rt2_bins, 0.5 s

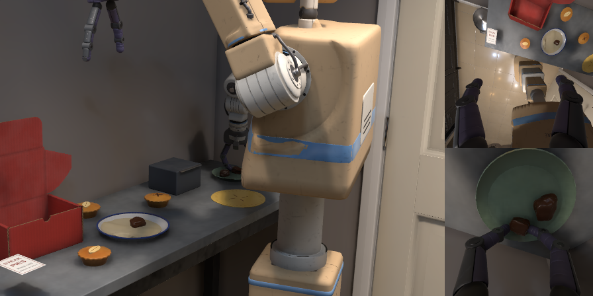R 346 -690 22, 4 -25 -97, 99 17 0, 29, tips 0 -23 146, 0 23 146. L 399 153 493, 1 0 -100, 0 -100 0, 126, tips 0 75 146, 0 -74 147. Base. Camera -261 1464 681, 28 -92 -26, -95 -30 3

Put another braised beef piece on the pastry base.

0 129 136 158 128 128 128 228 128 128 128 128 128 128 128 128 128 128 128 128 0 128 128 128 128 128 128 128 128 128
